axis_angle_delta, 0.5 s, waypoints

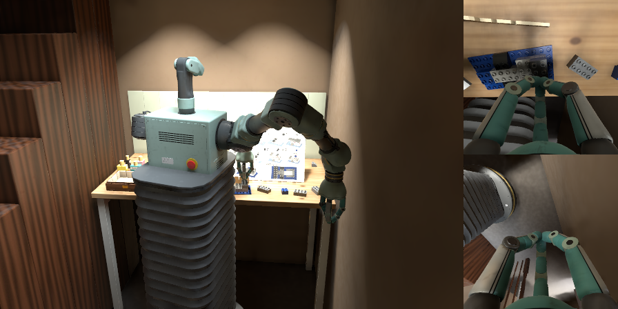R -21 -571 169, 0 0 -100, -60 -80 0, 0, tips 0 -5 146, 5 6 147, -8 6 147. L 416 -104 77, 0 -1 -100, 70 -72 1, 0, tips 0 5 146, 5 -4 147, -5 -4 146. Base. Camera -1164 -656 810, 87 34 -34, 36 -93 -1

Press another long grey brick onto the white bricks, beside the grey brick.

right position: 0.0 0.0 0.0; rotation: 0.18 -0.86 -0.47 0.1; thumb: 0.0 0.3 -0.1; index: -0.5 -0.4 -0.2; middle: 0.4 -0.2 -0.2
left position: 0.0 0.0 0.5; rotation: 0.99 0.02 0.14 0.1; gripper: 3.6; thumb: 0.0 -2.2 -1.6; index: -3.0 1.8 -2.9; middle: 2.8 1.7 -2.6
base: 0.0 0.0 0.0
